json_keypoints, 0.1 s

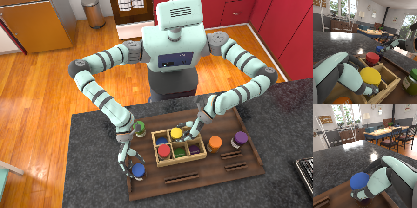R 703 -237 91, 55 56 -62, 71 -70 0, 35, tips 13 7 105, 13 71 106, 5 37 62. L 579 -57 91, -15 -81 -56, -98 19 0, 32, tips 12 -7 105, 12 -66 105, 5 -38 53. Base. Camera 928 -144 856, -56 1 -83, 10 99 -5
{"right": {"points": [636.6, -304.4, 165.4, 683.7, -217.9, 91.4, 722.7, -256.6, 91.4], "thumb": [13.1, 6.5, 105.0], "index": [13.0, 71.2, 105.8], "middle": [5.4, 36.8, 62.0]}, "left": {"points": [596.8, 40.8, 158.4, 553.1, -52.0, 90.8, 604.4, -61.7, 91.1], "thumb": [12.4, -7.1, 104.7], "index": [12.0, -66.0, 105.4], "middle": [5.2, -37.6, 53.0]}, "base": [0.0, 0.0, 0.000]}

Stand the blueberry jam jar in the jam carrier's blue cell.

{"right": {"points": [636.7, -304.3, 159.4, 687.4, -221.4, 85.4, 719.1, -252.8, 85.4], "thumb": [13.1, 14.4, 104.5], "index": [13.0, 64.9, 104.8], "middle": [5.4, 36.6, 61.8]}, "left": {"points": [597.3, 41.3, 159.8, 552.8, -51.3, 92.3, 605.7, -61.3, 92.5], "thumb": [12.5, -5.6, 104.7], "index": [12.0, -68.5, 105.4], "middle": [5.2, -37.1, 53.6]}, "base": [0.0, -0.1, 0.000]}
